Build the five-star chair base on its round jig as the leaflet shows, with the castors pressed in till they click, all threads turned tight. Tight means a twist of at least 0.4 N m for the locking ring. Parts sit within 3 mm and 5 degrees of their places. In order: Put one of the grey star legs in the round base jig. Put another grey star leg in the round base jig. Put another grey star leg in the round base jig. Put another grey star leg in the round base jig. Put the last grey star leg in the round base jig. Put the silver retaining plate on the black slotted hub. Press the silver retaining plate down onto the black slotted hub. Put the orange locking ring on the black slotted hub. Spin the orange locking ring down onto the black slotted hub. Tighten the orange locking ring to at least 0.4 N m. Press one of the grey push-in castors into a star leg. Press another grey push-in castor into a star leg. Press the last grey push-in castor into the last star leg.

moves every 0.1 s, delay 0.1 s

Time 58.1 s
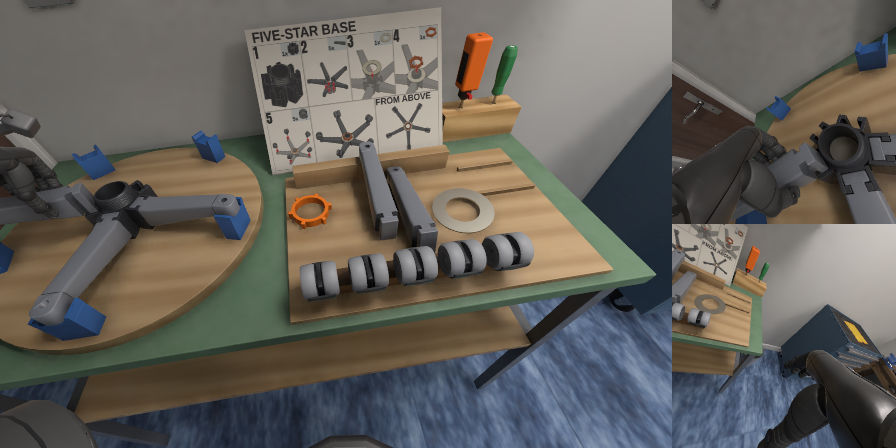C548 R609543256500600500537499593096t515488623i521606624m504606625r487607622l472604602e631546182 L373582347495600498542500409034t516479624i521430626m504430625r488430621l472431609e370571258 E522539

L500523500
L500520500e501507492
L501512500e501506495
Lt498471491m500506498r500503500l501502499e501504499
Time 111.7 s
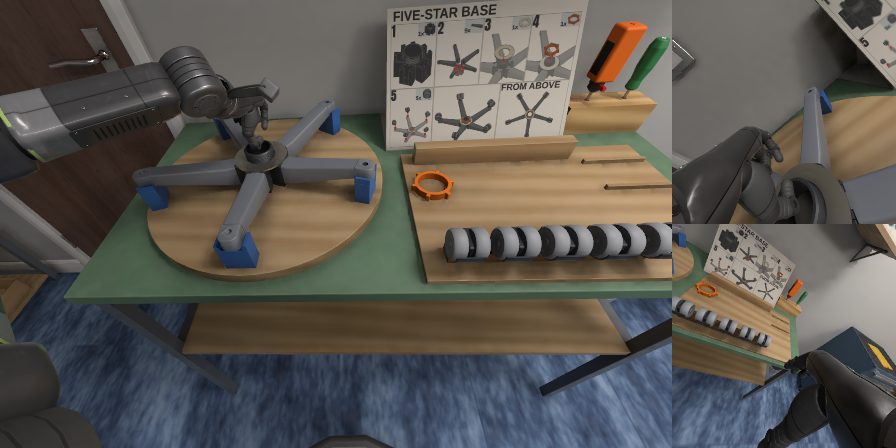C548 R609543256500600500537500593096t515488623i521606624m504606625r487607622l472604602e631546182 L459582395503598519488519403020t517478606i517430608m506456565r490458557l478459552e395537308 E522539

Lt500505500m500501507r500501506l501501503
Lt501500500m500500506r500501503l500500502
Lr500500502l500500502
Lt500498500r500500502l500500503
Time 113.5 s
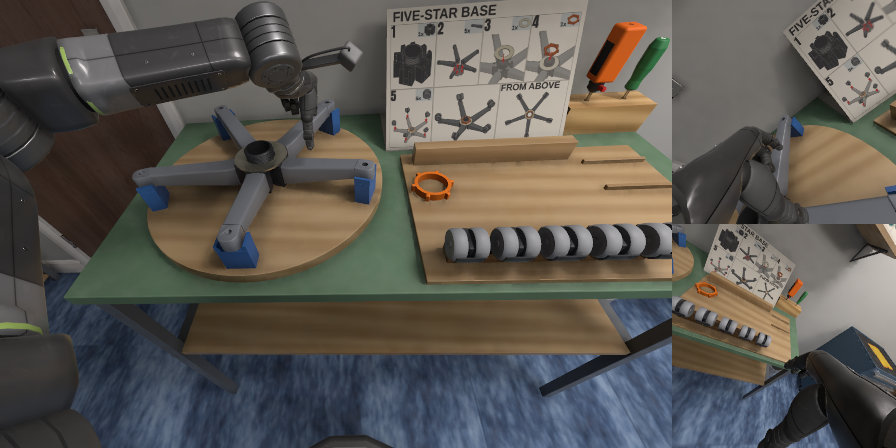C548 R609543256500600500537500593096t515488623i521606624m504606625r487607622l472604602e630546182 L492573385502599512496512401061t515505624i515402625m506457574r490460566l479461560e421524321 E522539

L557501483497497500500e552492513
L558500483497496500500e556492510
L557500483496496500500e556495507
L557501483496496500500e559497504
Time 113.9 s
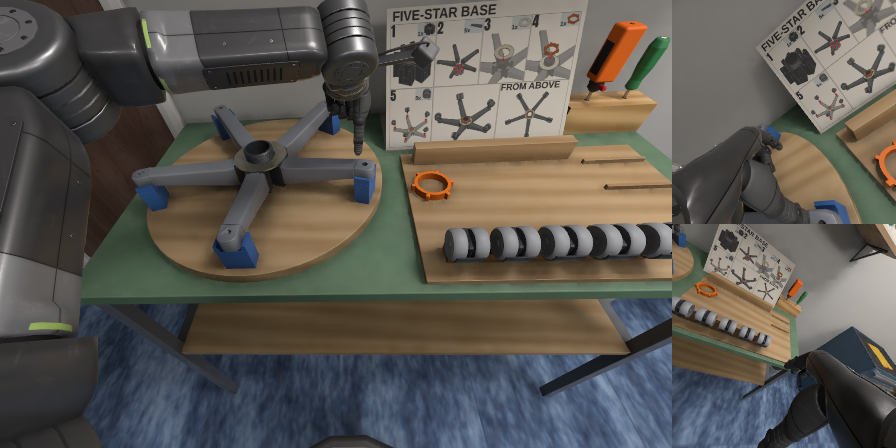C548 R609543256500600500537500593096t515488623i521606624m504606625r487607622l472604602e630546182 L515574378501600508500508400061t515505625i515402625m506457574r490460566l479461560e441521325 E522539

L557501484496496500500e558499500
L556504484497497500500
L555508484497497500500
L544521487498497500500
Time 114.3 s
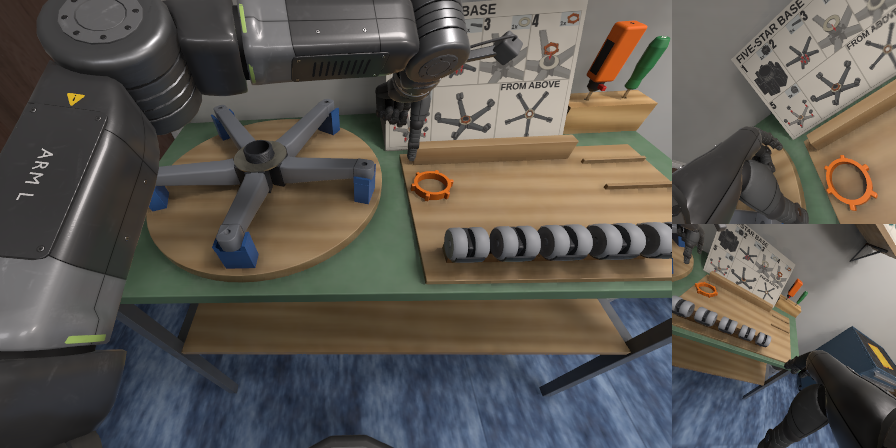C548 R609544256500600500537500593096t515488623i521606624m504606625r487607622l472604602e630546182 L537575372500600502505502400061t515505625i515402625m506457574r490460566l479461560e463522324 E522539

L528538492
L511545496e517521503
L503539499500500499500e507517503
L499523499
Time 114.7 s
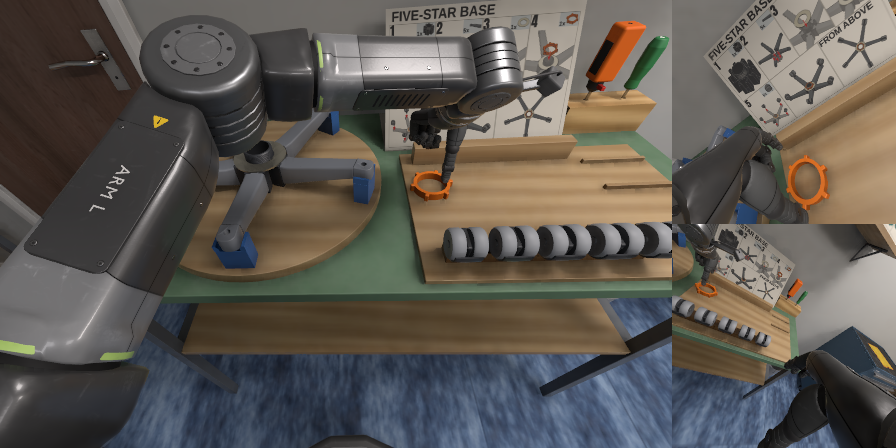C548 R609543256500600500537500593096t515488623i521606624m504606625r487607622l472604602e630546182 L547589369499600501508501400061t515505625i515402625m506457574r490460566l479461560e472530324 E522539

L499510499
L499502499
hold
hold
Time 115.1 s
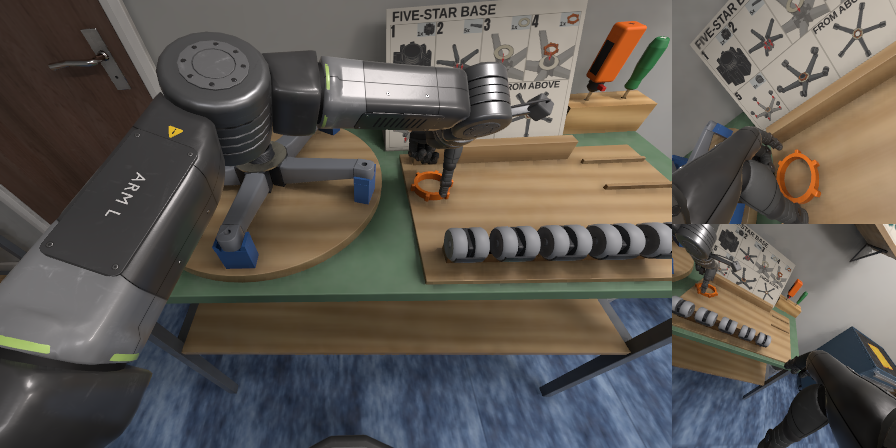C548 R609544256500600500537500593096t515488623i521606624m504606625r487607622l472604602e630546182 L547593369500600501508501400061t515505625i515402625m506457574r490460566l479461560e472531325 E522539

hold
hold
L498498500
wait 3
L498506500
L498513501499499500500
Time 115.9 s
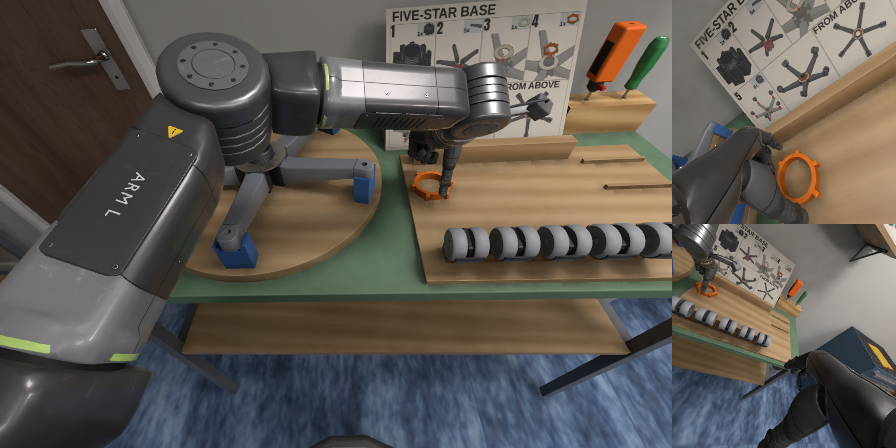C548 R609544256500600500537500593096t515488623i521606624m504606625r487607622l472604602e630546182 L547593369500600500508500400061t515505625i515402625m506457574r490460566l479461560e472532325 E522539

L498518501
L499515500
L499509499
hold
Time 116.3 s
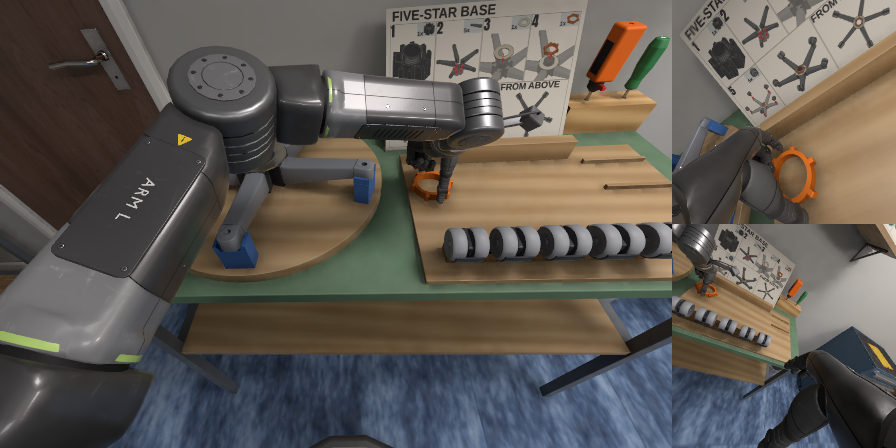C548 R609544256500600500537500593096t515488623i521606624m504606625r487607622l472604602e630546182 L547600369500600499509499400061t515505625i515402625m506457574r490460566l479461560e473535325 E522539

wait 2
Lt500496500i500505500
L498499500
Li500505500
Lt500497499i500505498
L499499499t500497500i500505497
